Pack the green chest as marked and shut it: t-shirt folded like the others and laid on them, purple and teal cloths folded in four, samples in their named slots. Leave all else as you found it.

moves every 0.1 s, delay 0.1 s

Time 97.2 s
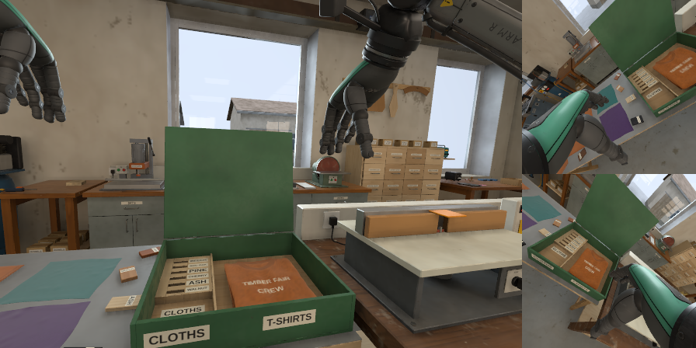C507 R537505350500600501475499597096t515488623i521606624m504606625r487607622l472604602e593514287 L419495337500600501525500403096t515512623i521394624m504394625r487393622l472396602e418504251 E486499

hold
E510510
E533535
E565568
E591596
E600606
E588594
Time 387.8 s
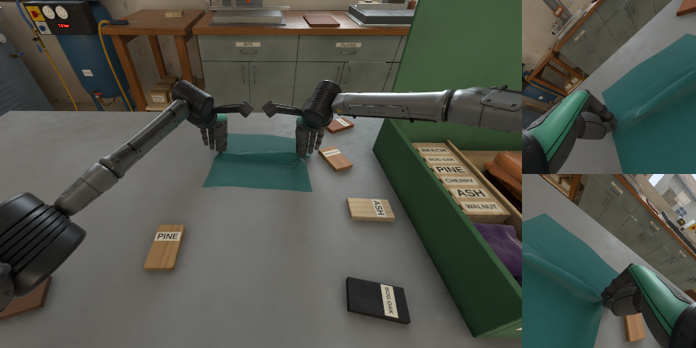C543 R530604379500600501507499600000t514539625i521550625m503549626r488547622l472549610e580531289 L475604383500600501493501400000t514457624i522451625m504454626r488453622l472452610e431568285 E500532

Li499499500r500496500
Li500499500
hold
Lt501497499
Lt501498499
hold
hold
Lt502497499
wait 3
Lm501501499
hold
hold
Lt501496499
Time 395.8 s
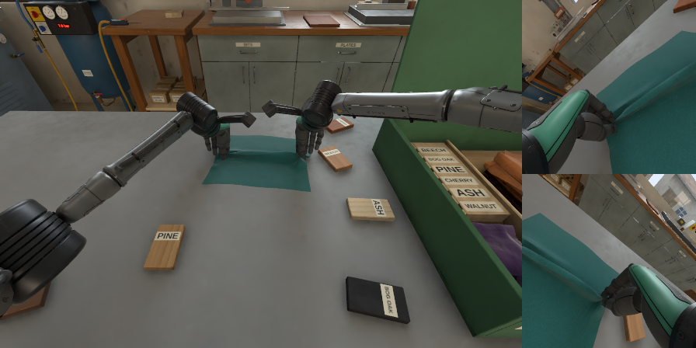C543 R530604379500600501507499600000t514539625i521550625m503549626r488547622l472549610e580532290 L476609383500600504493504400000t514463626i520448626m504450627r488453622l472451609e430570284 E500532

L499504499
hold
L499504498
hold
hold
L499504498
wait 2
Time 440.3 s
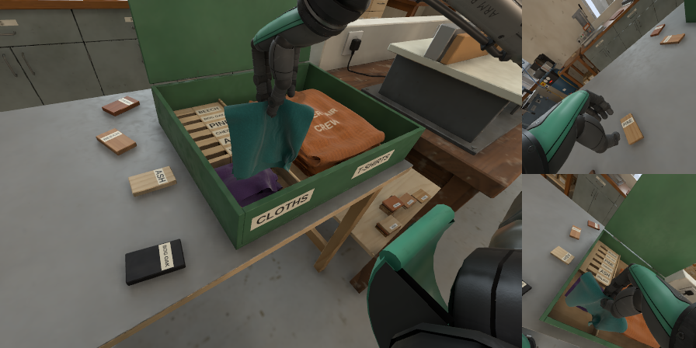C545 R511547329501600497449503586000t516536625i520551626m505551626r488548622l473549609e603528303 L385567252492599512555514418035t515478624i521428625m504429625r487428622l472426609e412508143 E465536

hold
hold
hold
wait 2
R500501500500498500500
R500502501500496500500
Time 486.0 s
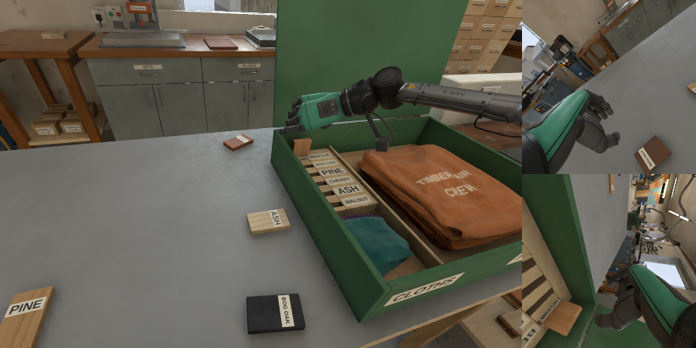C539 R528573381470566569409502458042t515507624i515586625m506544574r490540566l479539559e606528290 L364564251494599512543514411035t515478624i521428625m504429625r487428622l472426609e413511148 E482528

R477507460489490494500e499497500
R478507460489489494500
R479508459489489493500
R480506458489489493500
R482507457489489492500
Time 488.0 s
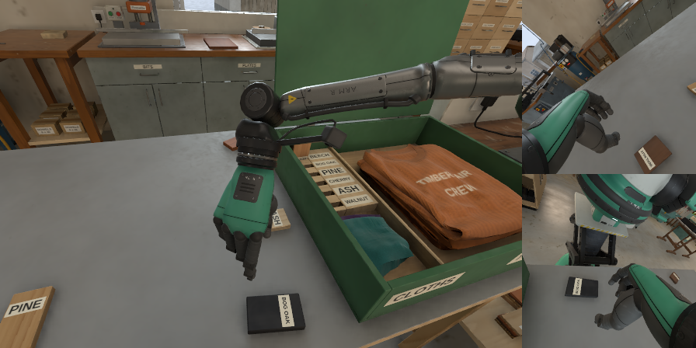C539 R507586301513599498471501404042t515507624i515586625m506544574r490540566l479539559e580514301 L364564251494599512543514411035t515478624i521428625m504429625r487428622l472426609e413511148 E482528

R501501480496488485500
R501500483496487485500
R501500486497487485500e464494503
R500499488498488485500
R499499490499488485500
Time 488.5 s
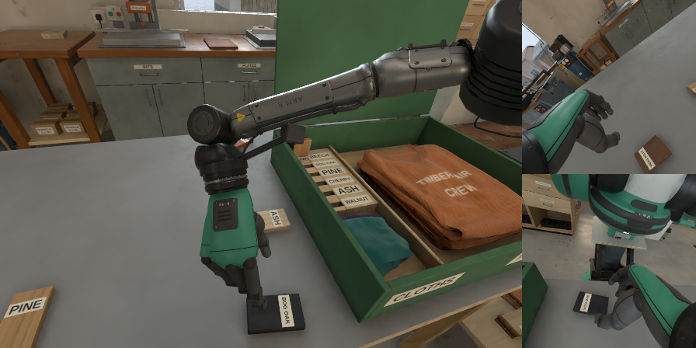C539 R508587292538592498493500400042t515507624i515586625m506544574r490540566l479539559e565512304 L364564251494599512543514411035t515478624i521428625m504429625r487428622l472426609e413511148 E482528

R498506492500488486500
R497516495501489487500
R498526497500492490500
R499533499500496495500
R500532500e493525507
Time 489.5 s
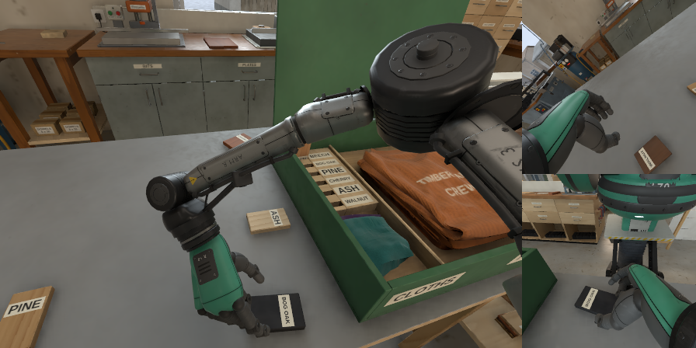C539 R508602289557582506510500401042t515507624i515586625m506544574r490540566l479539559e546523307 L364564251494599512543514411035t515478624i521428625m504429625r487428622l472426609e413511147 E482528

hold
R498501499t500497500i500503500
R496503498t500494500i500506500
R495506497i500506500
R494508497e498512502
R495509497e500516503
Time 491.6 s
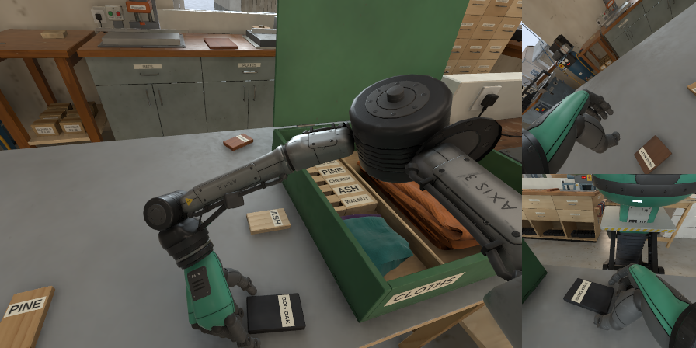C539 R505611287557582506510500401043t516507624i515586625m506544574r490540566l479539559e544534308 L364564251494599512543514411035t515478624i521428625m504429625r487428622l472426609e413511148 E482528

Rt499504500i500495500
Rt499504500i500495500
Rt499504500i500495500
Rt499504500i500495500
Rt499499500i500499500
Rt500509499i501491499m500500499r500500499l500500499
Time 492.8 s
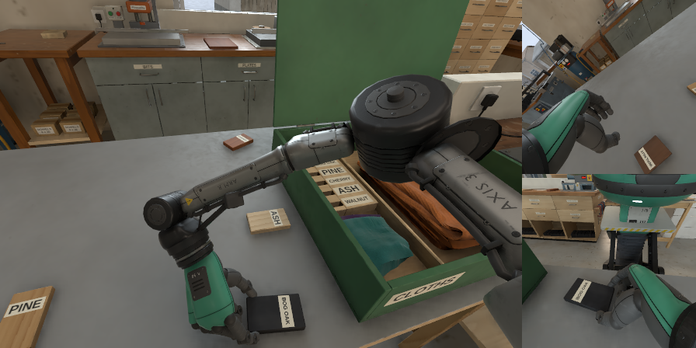C539 R505611287557582506510500401032t516513624i515577625m506544570r490540561l479540555e544534308 L364564251494599512543514411035t515478624i521428625m504429625r487428622l472426609e413511148 E482528

Rm500500497r500501497l500500498
hold
R500496500m500500497r500501497l500501498
R500490500
R500481500m500500497r500501498
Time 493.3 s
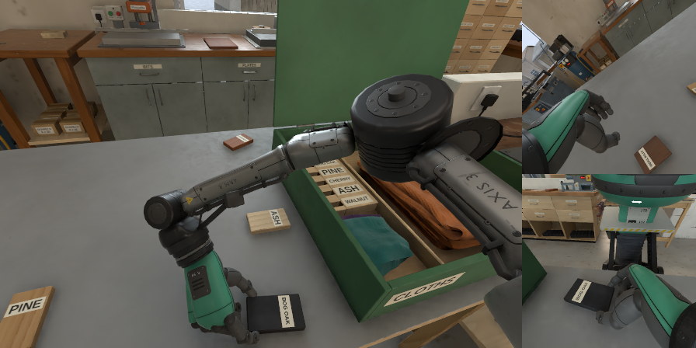C539 R505610287557582505509500400032t515513624i515577625m506544565r490541557l479540552e545534308 L364564251494599512543514411035t515478624i521428625m504429625r487428622l472426609e413511148 E482528

R500471500
R500462499m500501498r499501499l500501499
R500456500500500501500
R502455500500503504500
R503459501500508508500
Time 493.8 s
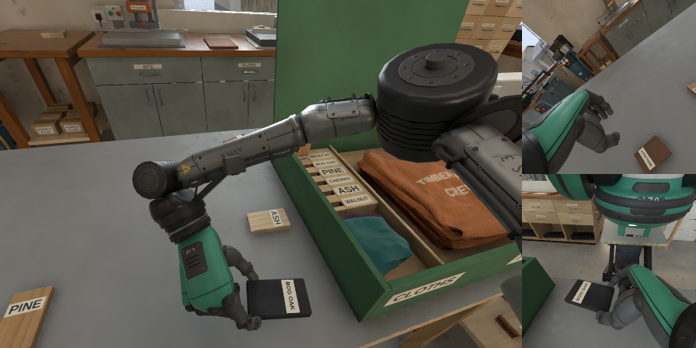C539 R505594287556583505509500400033t515513624i515577625m506545562r490542556l478541551e548526308 L364564251494599512543514411035t515478624i521428625m504429625r487428622l472426609e413511148 E482528

R505467503499511512500
R504477505500512514500
R503484507501512515500
R502487509501513514500
R501487511502513514500
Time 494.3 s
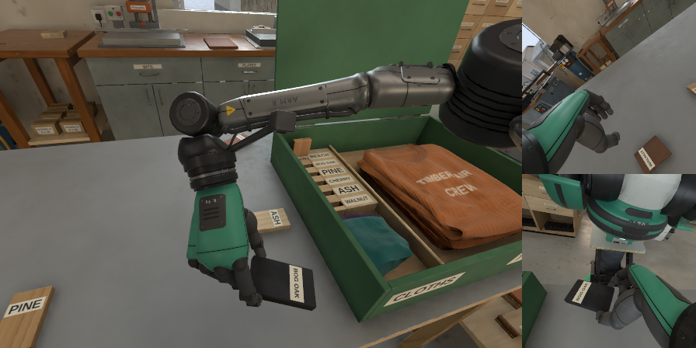C539 R506581289536593497490501400033t515513624i515577625m506545562r490542556l478541551e565520306 L364564251494599512543514411035t515478624i521428625m504429625r487428622l472426609e413511148 E482528

R501486514503513514500
R501486517504512515500
R501486519504512515500
R501487521504513514500
R502486524505513513500
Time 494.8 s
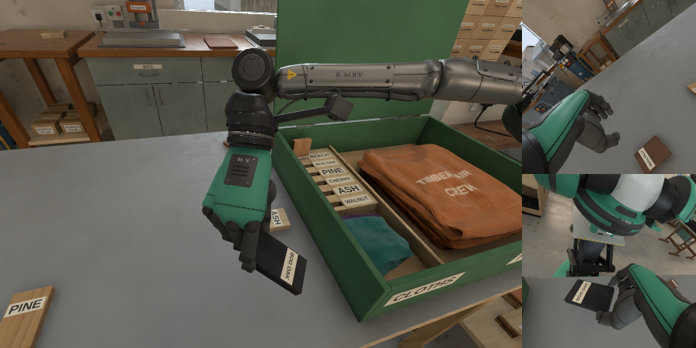C539 R505574297511599498469501405033t515513624i515577625m506545562r490542556l478541551e582520302 L364564251494599513543514411035t515478624i521428625m504429625r487428622l472426609e413511148 E482528

R503487526506513513500
R503488528507512513500e524500487
R504489531508512513500
R505489533508512513500
R507490535508513512500
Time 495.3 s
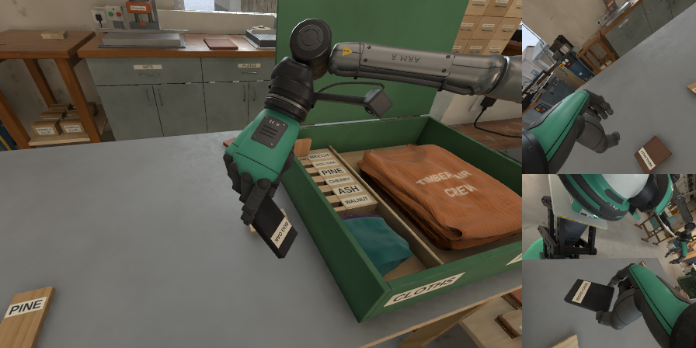C539 R506568312489599509448502414033t515513624i515577625m506545562r490542556l478541551e595521296 L364564251494599513543514411035t515478624i521428625m504429625r487428622l472426609e413511148 E482528

R508491537509513512500
R510491539510513511500
R512492540510512511500
R514492542510512511500
R516493542511512510500
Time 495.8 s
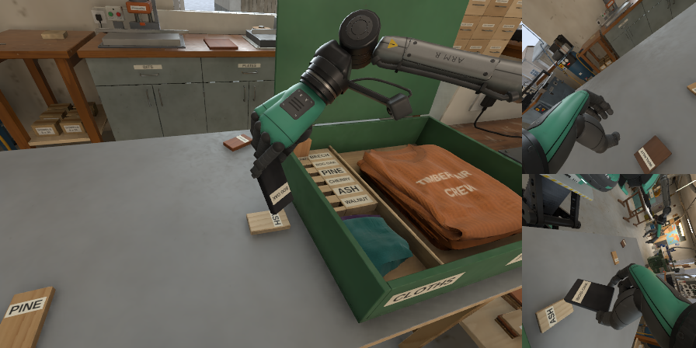C539 R510563332473592528431501428033t515513624i515577625m506545562r490542556l478541551e604525291 L364564251494599512543514411035t515478624i521428625m504429625r487428622l472426609e413511148 E482528

R517493542511513509500
R519494541511512508500
R521494541511512508500
R522494541512511507500
R523495540512511507500
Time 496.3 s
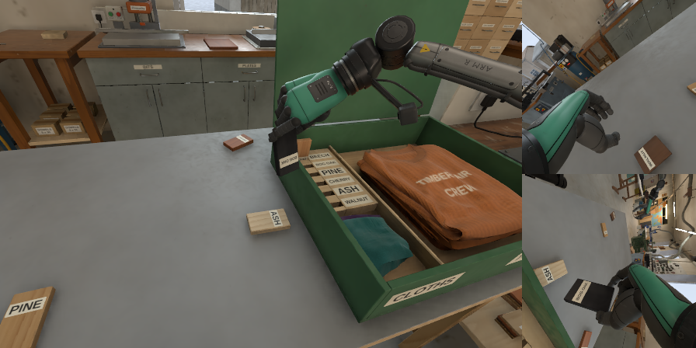C539 R520560354468580550417502445033t515513624i515577625m506545562r490542556l478541551e609529287 L364564251494599512543514411035t515478624i521428625m504429625r487428622l472426609e413511148 E482528

R524496539511511506500
R525498538511511506500
R527500538511511505500e506503495
R528504537512510505500
R528509535512510504500
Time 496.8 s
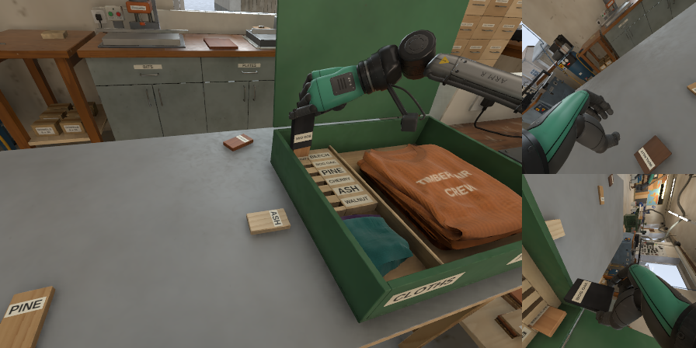C539 R532558374472566570408502461033t515513624i515577625m506545562r490542556l478541551e613532284 L364564251494599512543514411035t515478624i521428625m504429625r487428622l472426609e413511148 E482528

R523521527509508503500
R514533515505505502500
R505541505
R501540500
R500533499
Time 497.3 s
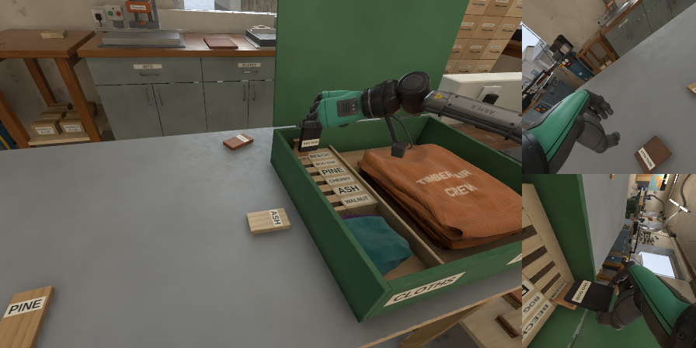C539 R540571384476557579405501470033t515513624i515577625m506545562r490542556l478541551e614536282 L364564251494599512543514411035t515478624i521428625m504429625r487428622l472426609e413511147 E482528

R499525499
R499515499
R500506499
hold
hold
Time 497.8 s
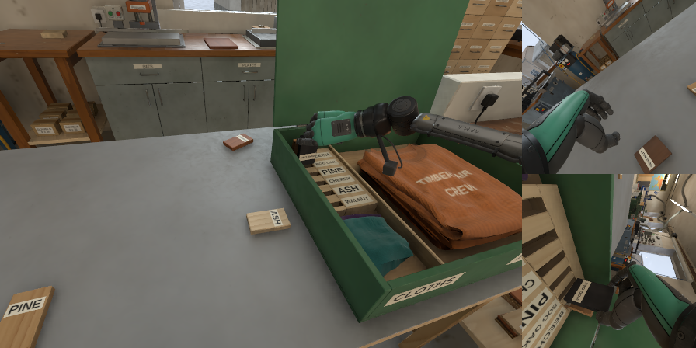C539 R540581384476557579405501470033t515513624i515577625m506545562r490542556l478541551e614539283 L364564251494599512543514411035t515478624i521428625m504429625r487428622l472426609e413511147 E482528

hold
R500502500
R501505500500501500500
R501506500
R501506499
R500505499
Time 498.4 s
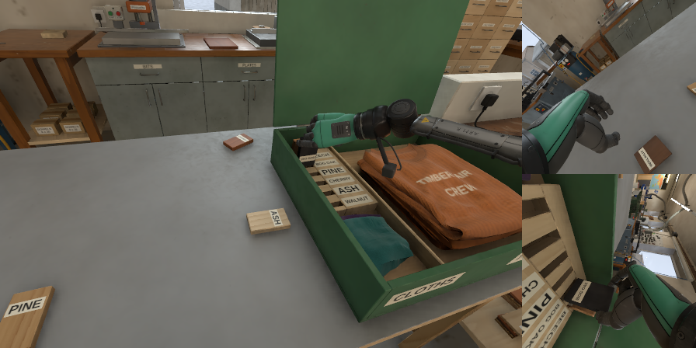C539 R541582384477557579404501471033t515513624i515577625m506545562r490542556l478541551e614540283 L364564251494599512543514411035t515478624i521428625m504429625r487428622l472426609e413511147 E482528

R500506500
R500506500
R500506500
hold
hold
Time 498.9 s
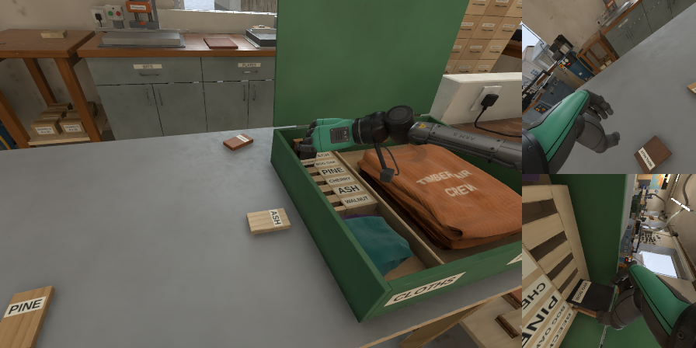C539 R541585384477557579404501471033t515513624i515577625m506545562r490542556l478541551e614541283 L364564251494599512543514411035t515478624i521428625m504429625r487428622l472426609e413511147 E482528

hold
R500502500
R500505500
R500508500500500501500
R500508499
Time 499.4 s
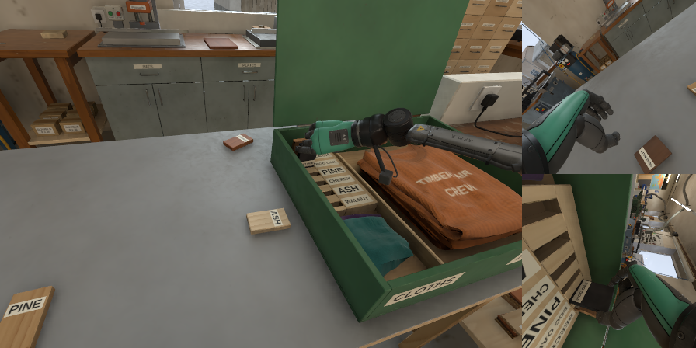C539 R541587384477557579404501471033t515513624i515577625m506545562r490542556l478541551e613541283 L364564251494599512543514411035t515478624i521428625m504429625r487428622l472426609e413511148 E482528

R501508499
R500506499
R500504500
hold
hold
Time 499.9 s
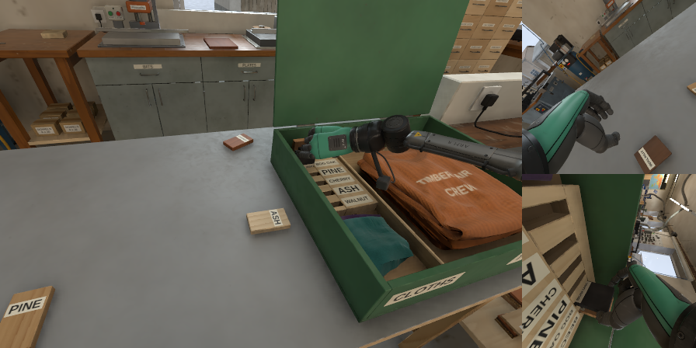C539 R541590384476557579404501471033t515513624i515577625m506545562r490542556l478541551e613542283 L364564251494599512543514411035t515478624i521428625m504429625r487428622l472426609e413511148 E482528

hold
Rt501514499i501486498
Rt501500500i500499500
Rt500499500i500501500
Rt500499500i500502500
Rt500499500i500502500
Rt500498500i500503500
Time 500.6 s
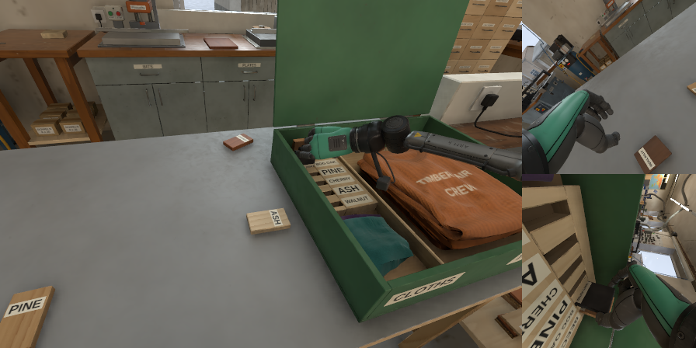C539 R541590384476557579404501471037t515510624i514578625m506545562r490542556l478541551e613542283 L364564251494599512543514411035t515478624i521428625m504429625r487428622l472426609e413511148 E482528

Rt501495500i501507500m500499504r500500503l500499503
Rt501497500m500499506r500499504
Rt501499500m500501507r500498507l501498506
Rt500501500m500500506
Rm500500505r500500504l500500503
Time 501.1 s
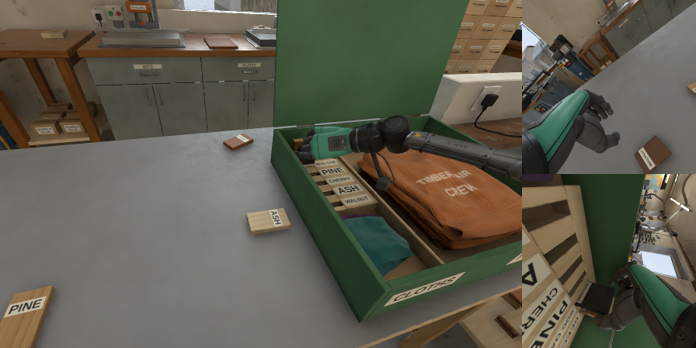C539 R541590384476557579404501471043t515506624i515585625m506544568r490541560l478540554e613542283 L364564251494599512543514411035t515478624i521428625m504429625r487428622l472426609e413511148 E482528

Rm500499504r500500502l500500502
Rr500500502
hold
Rm500500501r500500502l501500501
R500498500
R500489500
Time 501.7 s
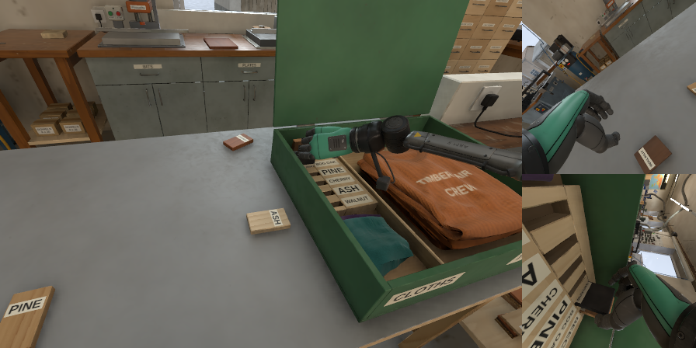C539 R541590384476557579404501471042t515507624i515586625m506544574r490540566l478539559e613542283 L364564251494599512543514411035t515478624i521428625m504429625r487428622l472426609e413511148 E482528

R500478500
R501466500499498499500
R501460499496496498500e498485502
R501457497493493498500e496483504
R500457494491491497500
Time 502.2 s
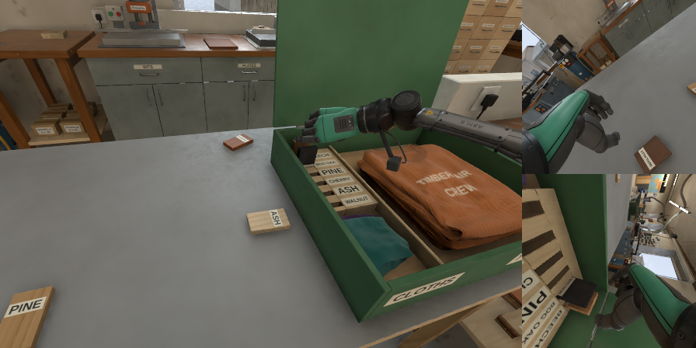C539 R541577384475560576405501468042t515507624i515586625m506544574r490541566l479539559e613539283 L364564251494599513543514411035t515478624i521428625m504429625r487428622l472426609e413511148 E482528

R501464493490492497500
R501469494492493497500
R501483495
hold
R500499499499500500500
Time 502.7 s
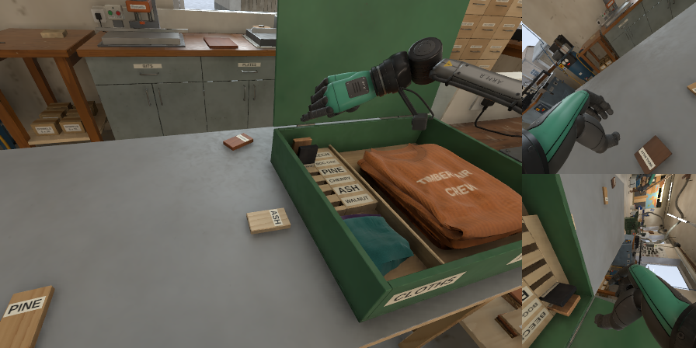C539 R541562380469569565410500457042t515507624i515586625m506544574r490541566l479539559e610532286 L364564250494599512543514411035t515478624i521428625m504429625r487428622l472426609e413511147 E482528

hold
hold
B500502505
B499509518
R500500500 B497518537
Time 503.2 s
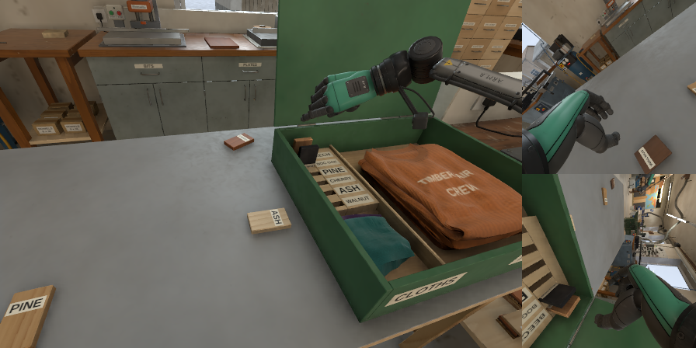C539 R541562380469570565410500457042t515507624i515586625m506544574r490541566l479539559e611532286 L364564250494599512543514411035t515478624i521428625m504429625r487428622l472426609e413511148 E482528

B495526553
B494531564
B494533567
B495531562
B496524550
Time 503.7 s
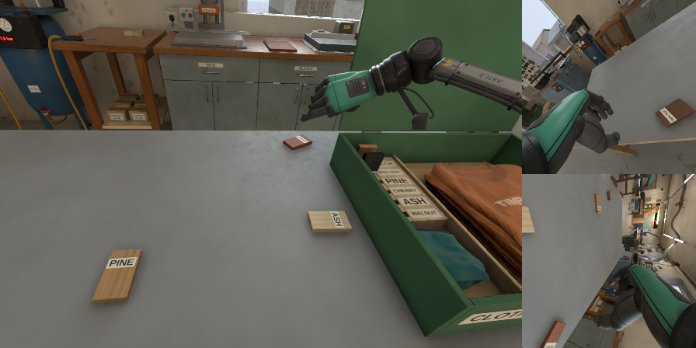C539 R541562380469570565410500457042t515507624i515586625m506544574r490541566l479539559e614532285 L364564250494599512543514411035t515478624i521428625m504429625r487428622l472426609e414511150 E482528

B497515533
hold
hold
hold
hold
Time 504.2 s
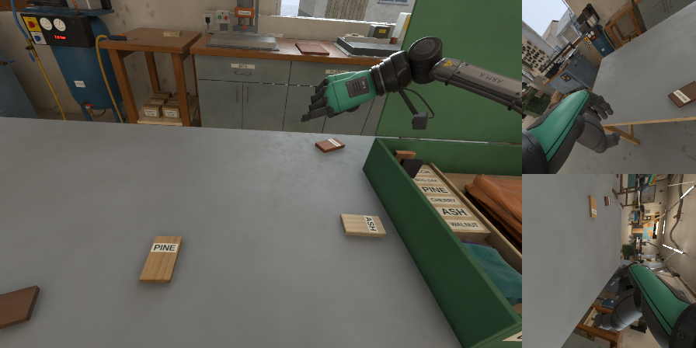C539 R541562380469570565410500457042t515507624i515586625m506544574r490541566l479539559e610532286 L364564251494599513543514411035t515478624i521428625m504429625r487428622l472426609e413511147 E482528

hold
hold
hold
hold
hold
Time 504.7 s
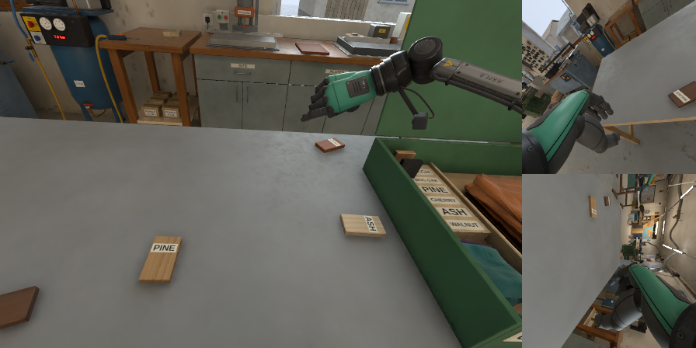C539 R541562380469570565410500457042t515507624i515586625m506544574r490541566l479539559e610532286 L364564250494599512543514411035t515478624i521428625m504429625r487428622l472426609e413511148 E482528

R499505500e500512502 L500504501e499508500
R499513500e500530504 L499512501e498520500
R499522501499500500500e500545506 L500520501499500500500e499530501
R500520501e500546506 L500519501e502532501
R500512500e500539504 L500513500500500500500e503527500
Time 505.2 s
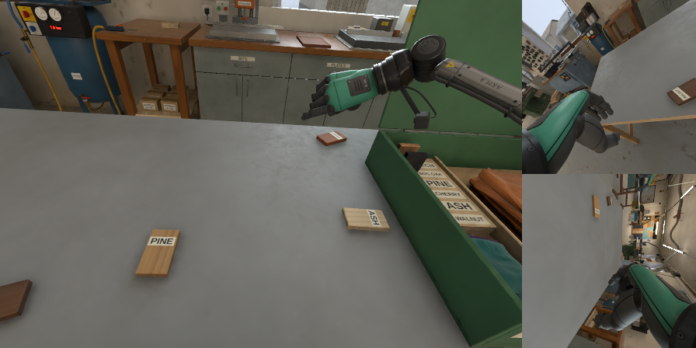C540 R542563378469570564410500457042t515507624i515586625m506544574r490541566l479539559e611536285 L365564249494599512543513411035t515478624i521428625m504429625r487428622l472426609e413511145 E482528

R501500499501500500500e499524502 L500503498e503516498
R501494498e499509501
Re499502500
hold
R499501501
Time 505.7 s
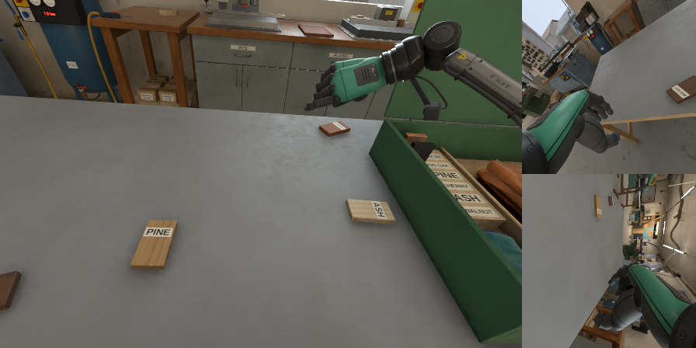C541 R543560375470570565409500457042t515507624i515586625m506544574r490541566l479539559e612543284 L365561246494599512543514411035t515478624i521428625m504429625r487428622l472426609e415514143 E482528

hold
E497497
E493492
E491491
hold
